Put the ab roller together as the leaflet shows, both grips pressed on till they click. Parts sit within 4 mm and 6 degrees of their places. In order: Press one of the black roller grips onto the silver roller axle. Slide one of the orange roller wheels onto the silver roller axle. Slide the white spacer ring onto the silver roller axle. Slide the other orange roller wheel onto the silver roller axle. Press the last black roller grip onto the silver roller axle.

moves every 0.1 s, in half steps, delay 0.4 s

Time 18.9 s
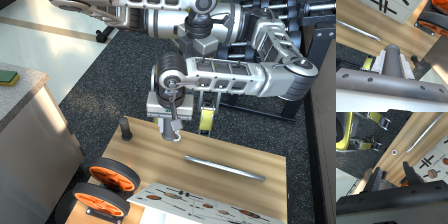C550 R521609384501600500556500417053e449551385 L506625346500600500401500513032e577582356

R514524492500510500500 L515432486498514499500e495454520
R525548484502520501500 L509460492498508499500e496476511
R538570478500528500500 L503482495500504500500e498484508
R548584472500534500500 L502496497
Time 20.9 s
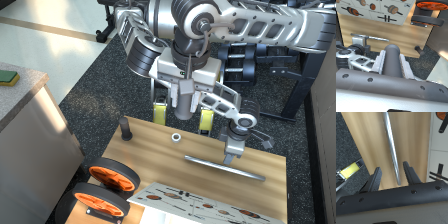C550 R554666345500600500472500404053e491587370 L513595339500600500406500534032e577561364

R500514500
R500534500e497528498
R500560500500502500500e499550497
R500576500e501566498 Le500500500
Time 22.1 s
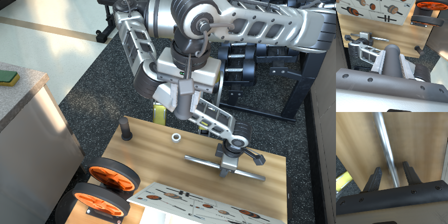C550 R554687345500600500471500404053e492606371 L513596339500600500406500534032e577562364

R500500500500500500460
R500500500500500500460
R500500500500500500480
hold
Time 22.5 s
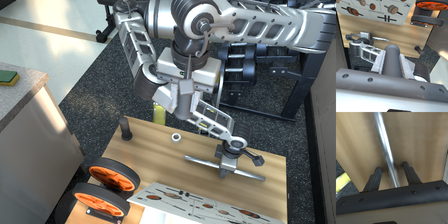C550 R554687345500600500471500404053e492606371 L513595339500600500406500534032e577562364

hold
R500490500
R500480500499500497500
R496466500498500492500
R488456498496500486500
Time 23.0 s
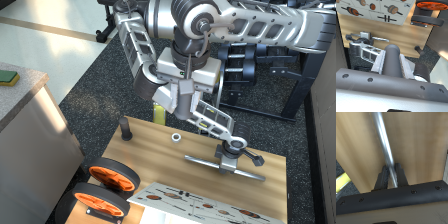C550 R554687345500600500471500404019e492606371 L513595339500600500406500534032e577562364

R480450495495498476500
R474450497493498468500
R470452497490500465500
R470454497488500464500
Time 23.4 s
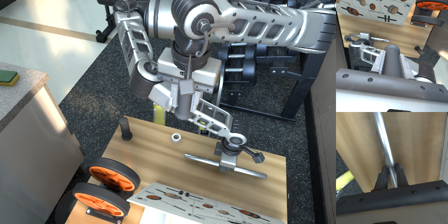C550 R553681345505600498471500404019e486601369 L513595339500600500406500534032e577562364

R470454497489498462500
R469454498491498463500
R467454497491500463500
R469454498489500462500
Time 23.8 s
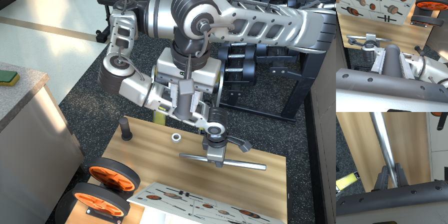C550 R547671344530595491472500404019e464595366 L513596339500600500406500534032e577562364

R468456496489498462500
R467460497489498462500
R467468497489500462500
R467478497488500464500
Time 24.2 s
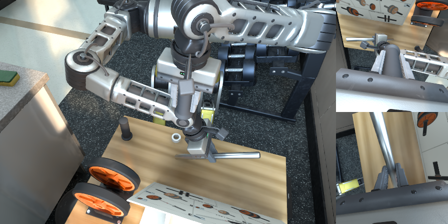C550 R540661343555582485472501404019e443596371 L513596339500600500406500534032e577562364

R467484497491498463500
R466488499491498463500
R464488498489498462500
R464488498488498461500
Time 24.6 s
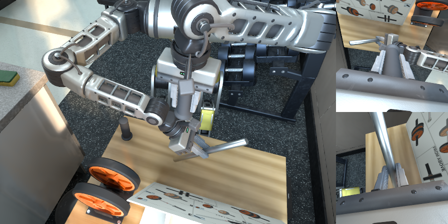C550 R533654343576562480473501404019e426603380 L513596339500600500406500534032e577562364

R464488498487500463500 L499504502
R464488498488500464500 L500512504
R464490498488498464500 L502528508
R464492498490498465500 L503544511
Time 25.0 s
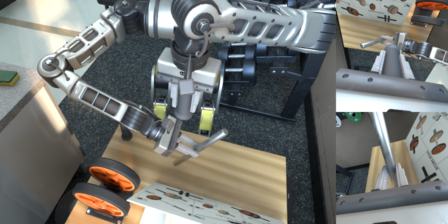C550 R526651342590537477475502403019e416620393 L513595339500600500406500534032e577562364

R473498499491500472500 L501546510
R480506498493500480500 L501538507
R490510501495500488500 L502522505
R496512500 L501508503
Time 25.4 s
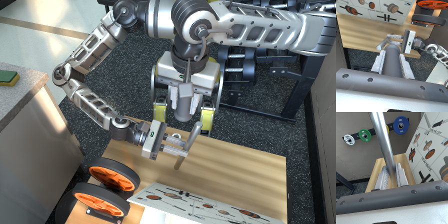C550 R518649342597510476476501403019e416639408 L513601341500600500406500534032e579564362

R500508500
hold
R502502501
L500500500
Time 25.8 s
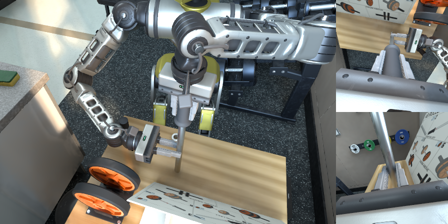C550 R515651342597500476476500403019e419646413 L513607342500600500406500534032e581567361

hold
hold
L500504500
L500508500
L500516500
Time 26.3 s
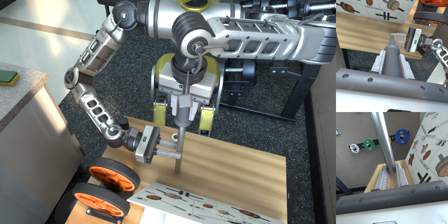C550 R515652342597500476476500403019e419646413 L513607342500600500406500534032e581567361

L500522500
L502532501e505508496
L502542501e506512494
L500558500e505522491
L500574500
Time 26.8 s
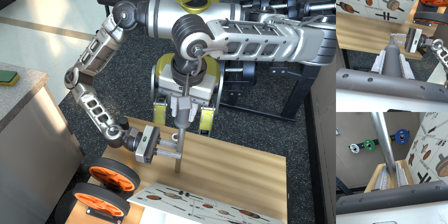C550 R515652342597500476476500403019e419646413 L513609342500600500406500534032e581568361

L500580500
L500576500
L500562500
L500548500
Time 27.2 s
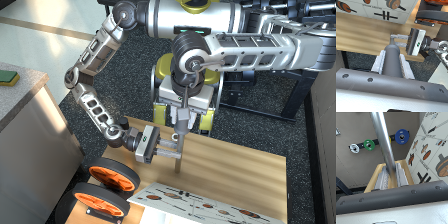C550 R515652342597500476476500403019e419646413 L513620342500600500406500534032e583573359

L500532500
L500526500
L500530500
L500528500503500499500
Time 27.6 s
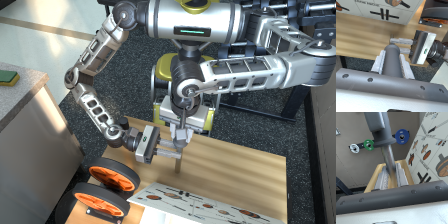C550 R515652342597500476476500403019e419646413 L513635342500600500406500534032e584580357

L501518498
L503508499e502496501
L502496501
L502488501
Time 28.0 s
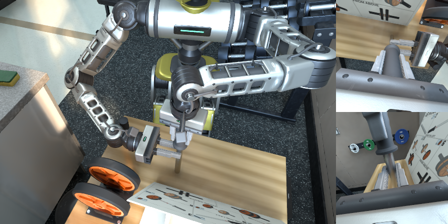C550 R515652342597500475475500403019e419646413 L513635342500600499406500534032e583580357

L500486500
R498502499
hold
hold
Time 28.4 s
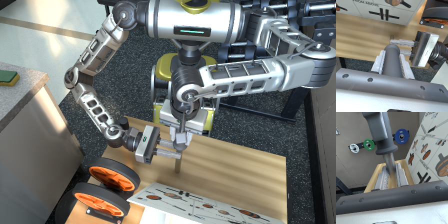C550 R515652342597500476476500403019e419646413 L513635342500600500406500534032e584579357

R498508499500500500533
hold
hold
hold
R495500502
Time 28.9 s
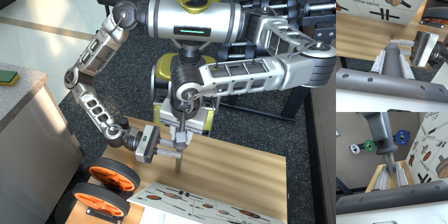C550 R515651342597500476476500403019e419646413 L513634342500600500406500534032e583578357

R484500505
R470500508501500503500
R455498511502500505500
R450494506503500511500 L502496501
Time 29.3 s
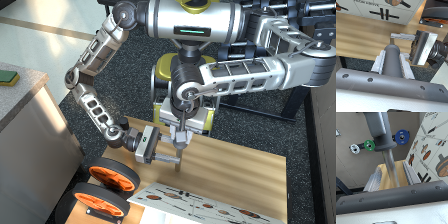C550 R515652341597500476476500403052e419646413 L513634342500600501406500534032e583578357

R459490500505500519500 L502488501501500503500
R474484492508500527500 L504484500502500508500
R485480487509500533500 L510486499505500516500
R491480483512502536500 L514494499507498525500
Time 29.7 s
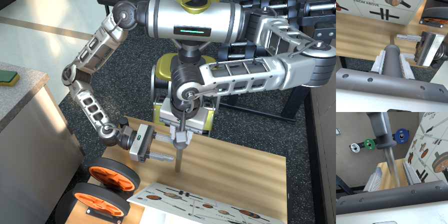C550 R507652343597503476476500403052e414642417 L513634342500600501406500534032e584578357

R492480482511502538500 L519506499510498531500
R492478482511500538500 L521514500512498536500
R492478482511500538500 L522516501511498538500
R489478482512502539500 L522516501511498538500
